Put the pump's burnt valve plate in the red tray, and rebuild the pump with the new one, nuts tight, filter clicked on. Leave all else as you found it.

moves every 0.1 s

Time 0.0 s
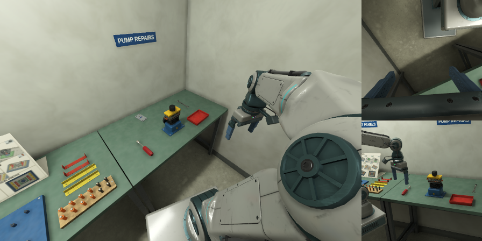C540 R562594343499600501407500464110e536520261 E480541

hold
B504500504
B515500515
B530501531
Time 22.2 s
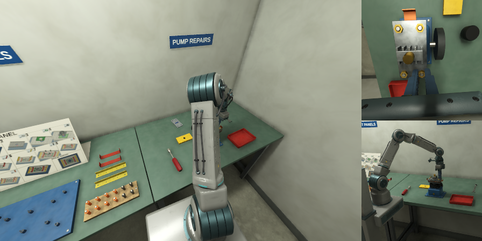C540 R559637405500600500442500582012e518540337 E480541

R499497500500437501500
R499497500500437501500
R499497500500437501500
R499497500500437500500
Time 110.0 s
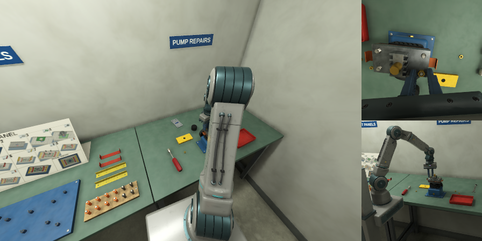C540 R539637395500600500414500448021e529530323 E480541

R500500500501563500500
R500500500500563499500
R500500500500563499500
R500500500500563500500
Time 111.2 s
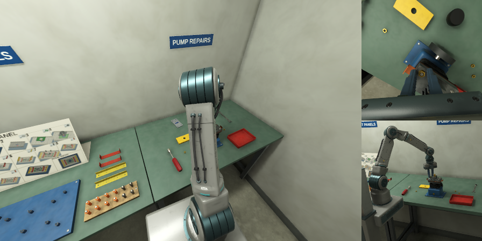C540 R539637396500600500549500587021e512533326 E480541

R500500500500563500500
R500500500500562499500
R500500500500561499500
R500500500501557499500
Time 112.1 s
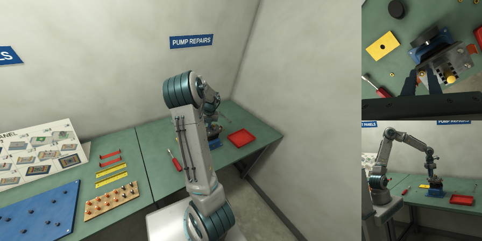C540 R539637396500600500600500497021e501536329 E480541

R501499500500500500479
hold
R500500500
R500500500
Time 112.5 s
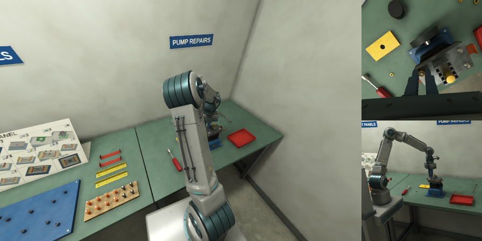C540 R539637396500600500600500497012e502536329 E480541

R500500500500487500500
R500500500500464500500
R500500500500445500500
R500500500499438501500
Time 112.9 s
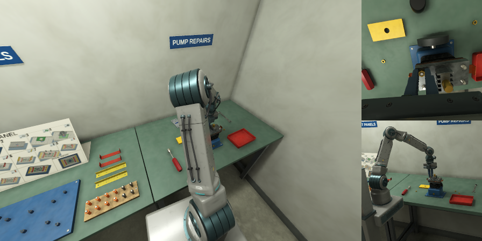C540 R539637396500600500588499548012e505535328 E480541

R500500500499437501500
R500500500499437501500
R500500500500437501500
R500500500500437501500
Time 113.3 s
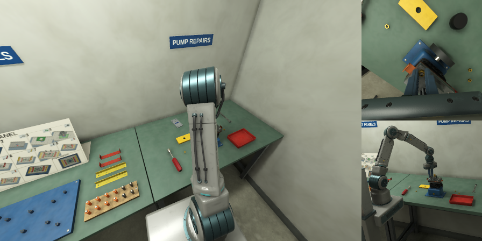C540 R539637396500600500519500598012e513532326 E480541

R500501500499437501500
R500501500499437500500
R500501500499438500500
R500501500499438500500
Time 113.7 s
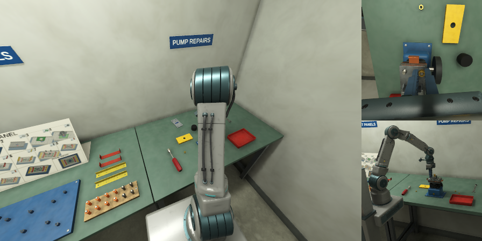C540 R539637396500600500437500578012e519531324 E480541

R499501500499437501500
R499501500499437501500
R499501500499437500500
R499501500499437500500
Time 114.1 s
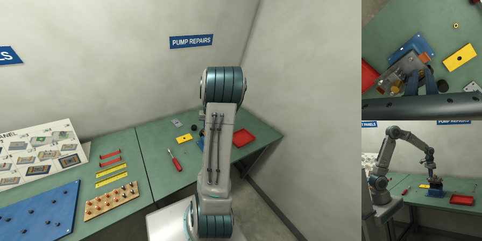C540 R539636396500600500400500501012e524530323 E480541

R500501500499437501500
R500501500499437501500
R500501500500437501500
R499501500500437500500
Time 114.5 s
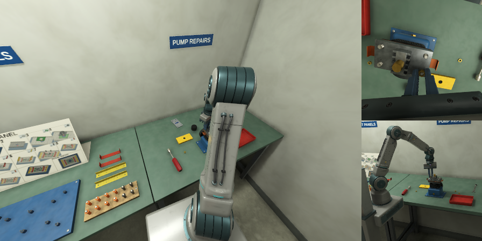C540 R540636396500600500435500424012e530530323 E480541

R499501500500437500500
R499501500499437500500
R499501500499438501500
R499501500499439501500
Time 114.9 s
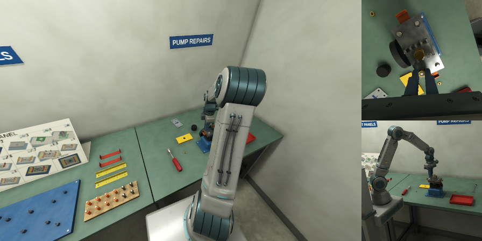C540 R539636396500600500516500401012e535530322 E480541

R499501500500452501500
R499501500500475500500
R499501500500493500510
R499501500500499500509
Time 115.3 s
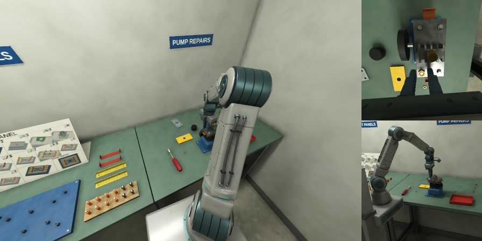C540 R539637395500600500548500412022e537530321 E480541

hold
hold
R501500500500514500500
R500500500500537500500
